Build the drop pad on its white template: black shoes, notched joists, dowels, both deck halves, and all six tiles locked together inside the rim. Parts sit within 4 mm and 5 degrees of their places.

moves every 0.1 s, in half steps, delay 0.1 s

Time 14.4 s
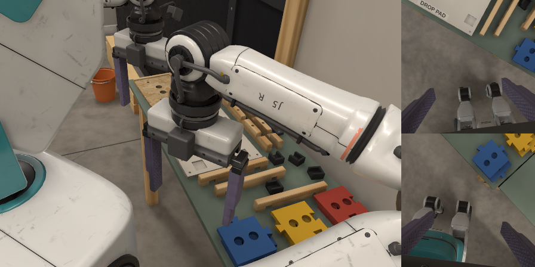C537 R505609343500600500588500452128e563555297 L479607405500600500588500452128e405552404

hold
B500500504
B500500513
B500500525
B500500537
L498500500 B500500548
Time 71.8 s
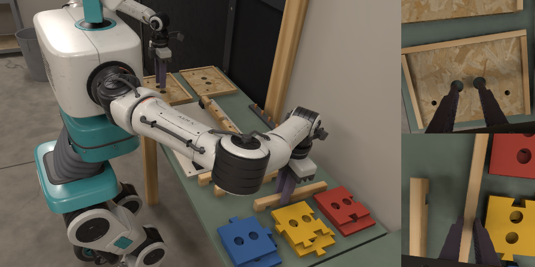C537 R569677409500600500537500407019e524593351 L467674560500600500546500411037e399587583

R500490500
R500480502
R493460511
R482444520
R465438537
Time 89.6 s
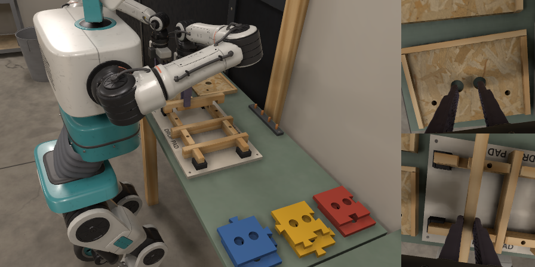C537 R494661506500600499541499409019e530579443 L467674560500600500546500411037e399587583

R495512514
hold
hold
hold
hold
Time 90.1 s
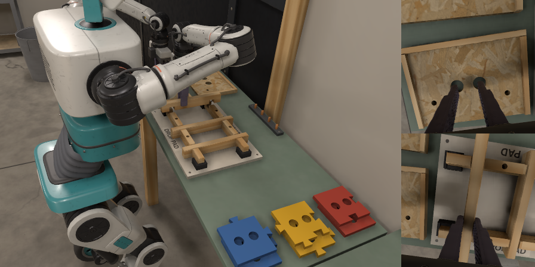C537 R493664508500600500541500409019e529580444 L467674560500600500546500411037e399587583

hold
hold
R500500498
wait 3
R500508500500498500500
R500518502
R500522502
R500522500
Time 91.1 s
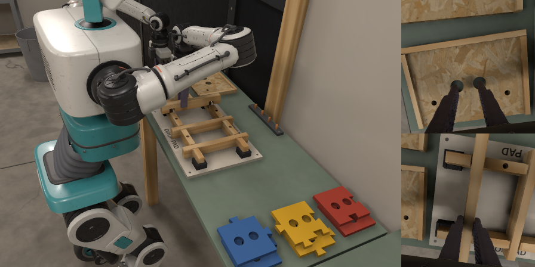C537 R493666508500600500542500409019e529582445 L467674560500600500546500411037e399587583

R500518500
R500514500
R500514500
R500518500
R500518500
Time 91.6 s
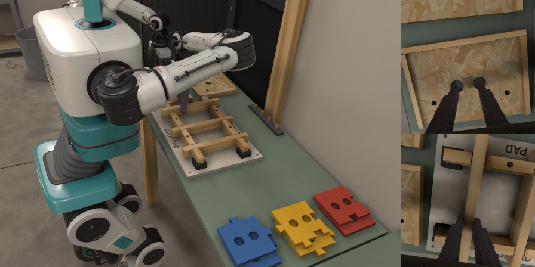C537 R493671508500600500542500409019e529584445 L467674560500600500546500411037e399587583

R500514500
R500508500
hold
hold
R500502500500500500521
hold
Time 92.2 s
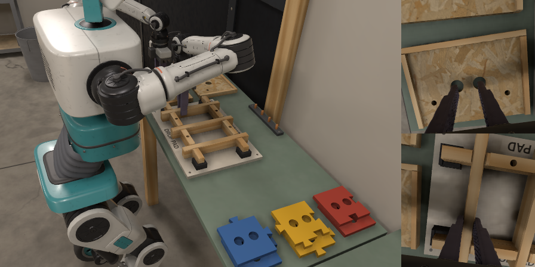C537 R493674508500600500542500409019e529585446 L467674560500600500546500411037e399587583

hold
hold
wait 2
R506496501
R519488506500500498500
R539472513502500496500
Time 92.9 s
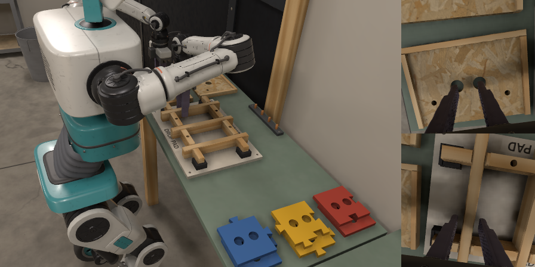C537 R494673509500600500542500409040e529585445 L467674560500600500546500411037e399587583

R562454521503500492500e503470486
R583452529505502490486e503470486
R599466533507502487500e505484488
R607484535507500487500e503496494
R609498534507500485500
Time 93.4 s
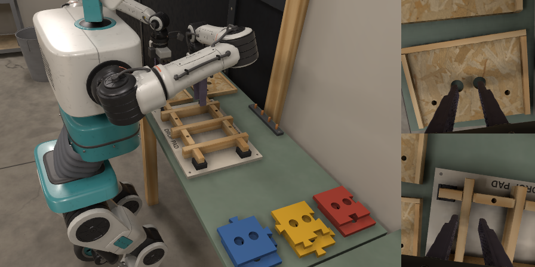C537 R516663516509599504541500409026e530580442 L467674560500600500546500411037e399587583

R610508536507500485500
R608514537507500485500
R608518539507500485500
R608518539507500485500
R603518535507500485500
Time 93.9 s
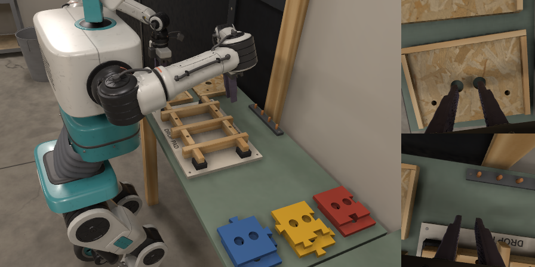C537 R546666526522597510541500409026e529587446 L467674560500600500546500411037e399587583

R591518530507500485500
R570516524507500489500
R546510518505500492500
R523506512
R508502505
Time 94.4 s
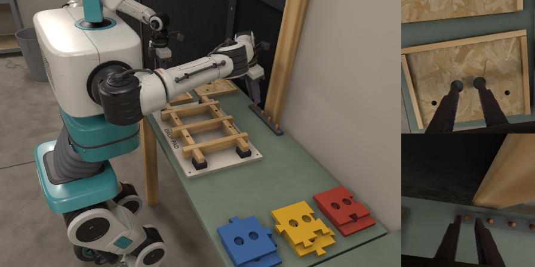C537 R566670532531594514541500409026e526593451 L467674560500600500546500411037e399587583

hold
hold
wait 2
R500506500
R498514500
R498522500
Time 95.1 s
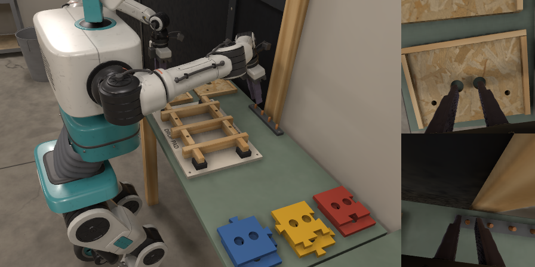C537 R566671532531594514541500409026e526594451 L467674560500600500546500411037e399587583

R500522500
R500518500
R500514500
R500508500
hold
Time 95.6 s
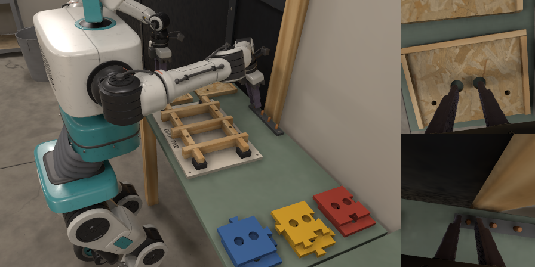C537 R566676532531594514541500409026e525597452 L467674560500600500546500411037e399587583

R500500500
R500500500500500500474
hold
hold
hold
hold
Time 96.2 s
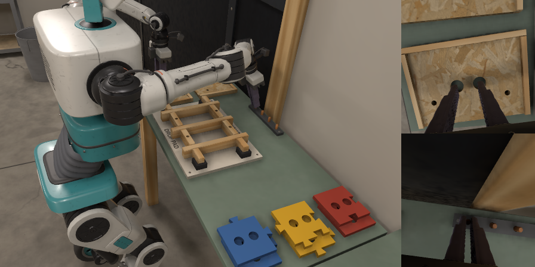C537 R566676532531594514541500409009e525597452 L467674560500600500546500411037e399587583

hold
R500496500
R500488500
R500472500
R500456500
R495446494
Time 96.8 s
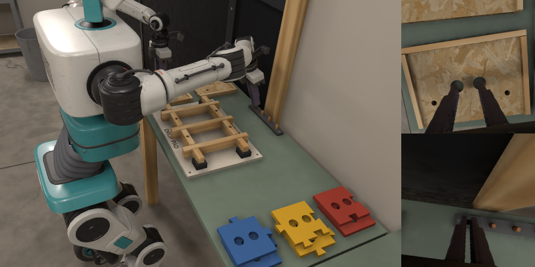C537 R566672532531594514541500409008e526593451 L467674560500600500546500411037e399587583

R485444491
R468452481
R447468469
R430484456
R417496449e516458458
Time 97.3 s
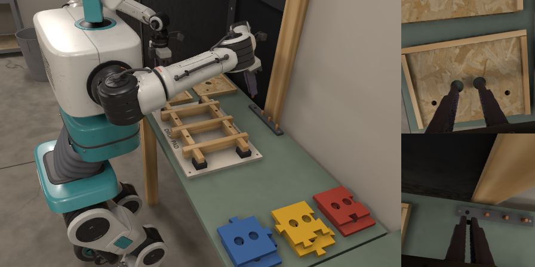C537 R557659527532594515541500409008e531582442 L467674560500600500546500411037e399587583

R411504446
R407510444
R413510447
R424510453
R439510463
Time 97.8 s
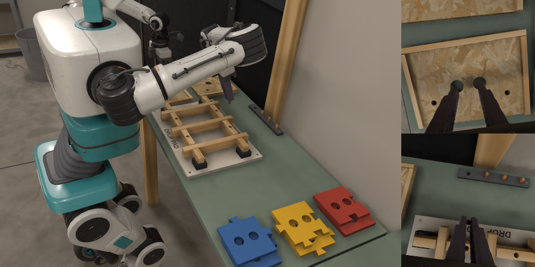C537 R533660512532594515541500409008e533574434 L467674560500600500546500411037e399587583

R460508477
R479504488
hold
hold
hold
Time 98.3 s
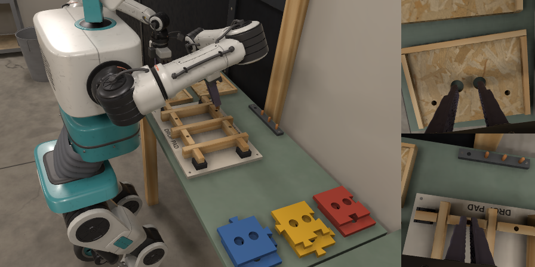C537 R525662508531594514541500409008e533573433 L467674560500600500546500411037e399587583

R498508500
R498514500
R498514500
R500514500
R500516500
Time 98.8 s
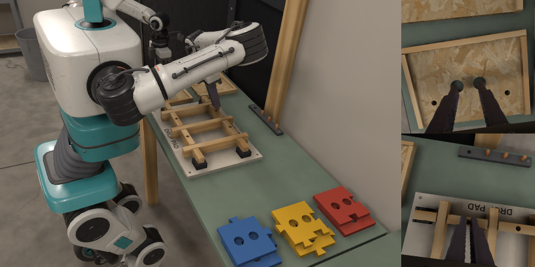C537 R525664508531594514541500409008e533575434 L467674560500600500546500411037e399587583

R500520500
R500524500
R500526500
R500528500
R500526500
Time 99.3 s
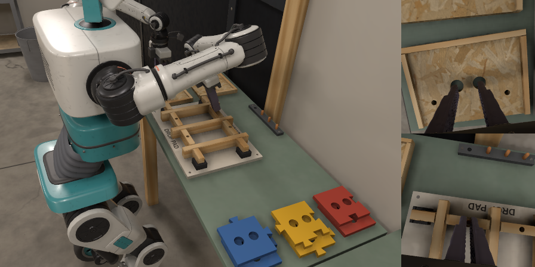C537 R525668508532594514541500409008e533577435 L467674560500600500546500411037e399587583

hold
hold
R498512500
R498502500
hold
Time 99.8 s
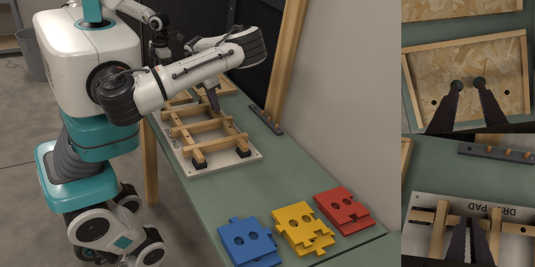C537 R525668508532594514541500409009e533577435 L467674560500600500546500411037e399587583

hold
R498502500
hold
R498502500500500500518
hold
hold
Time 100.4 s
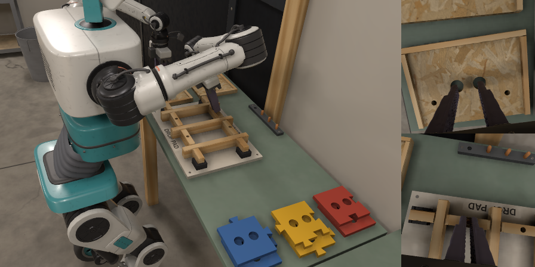C537 R525668508532594514541500409019e533577435 L467674560500600500546500411037e399587583

R500500500
hold
R502494500
R502484500
R510470503500500502500
R525460508
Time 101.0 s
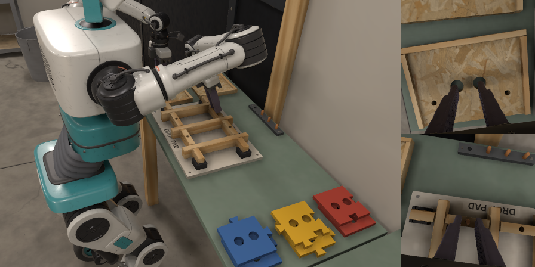C537 R525666508531594514541500409027e533575434 L467674560500600500546500411037e399587583

R549466514498500502500
R570482520498500502500
R588498524498500504500
R601510527499500506500
R605522529498500504500
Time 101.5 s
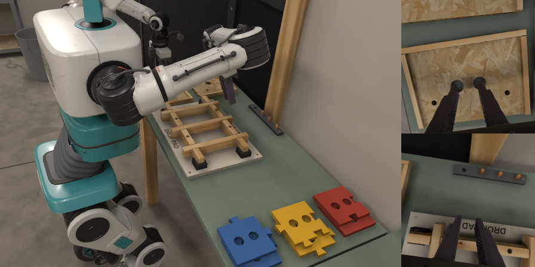C537 R543660513528595513541500409027e535579433 L467674560500600500546500411037e399587583

R601532531498500504500
R591536528498500502500
R578534523498500502500
R556526517
R533516511
